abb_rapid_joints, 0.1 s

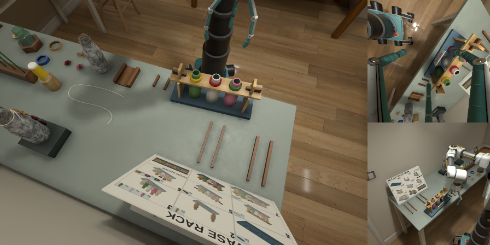R joints 92 30 -94 135 -102 95 -54, 315 -58 187, 21 -8 -97, 91 -35 23, 134, tips 0 -73 199, 63 37 200, -64 37 200. Torso joints 408. Base. Camera 846 -240 656, -41 1 -91, 7 100 -2
MoveAbsJ [92.5,29.6,-94.1,134.8,-101.9,94.8,-53.6], vmax, fine, tool0;
g_MoveTo 134.1;
Set_thumb [0.0,-73.5,199.5];
Set_index [63.5,36.9,199.7];
Set_middle [-63.8,36.6,199.9];
Set_torso [407.7];
Set_base [0.0,0.0,0.0];

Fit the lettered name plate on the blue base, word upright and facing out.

Stop;
